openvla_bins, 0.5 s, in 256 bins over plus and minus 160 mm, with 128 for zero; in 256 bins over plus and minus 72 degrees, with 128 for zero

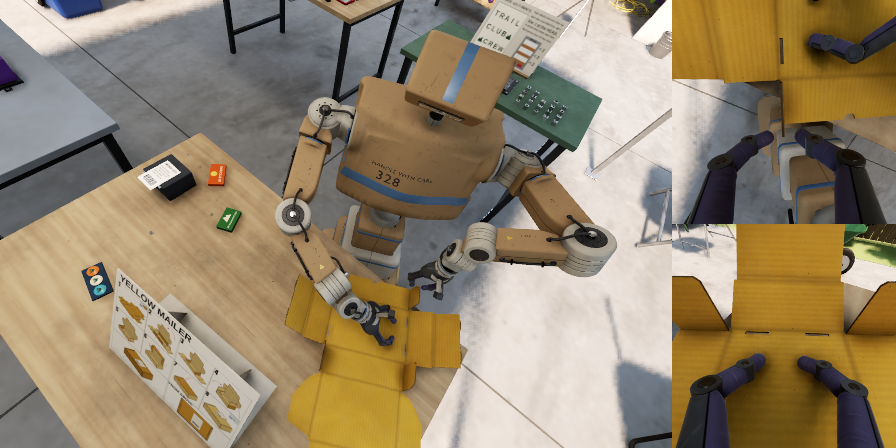R 174 329 941, 64 52 57, -20 83 -53, 36, tips 0 -29 145, 0 23 144. L 266 196 972, -25 49 83, -95 -30 -11, 24, tips 0 21 146, 0 -20 147. Base. Camera 952, 15 -52 -84

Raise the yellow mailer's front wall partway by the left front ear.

128 128 128 128 128 128 87 128 128 128 128 128 128 126 140 132 128 128 128 48 128 128 128 128 128 128 128 128 128
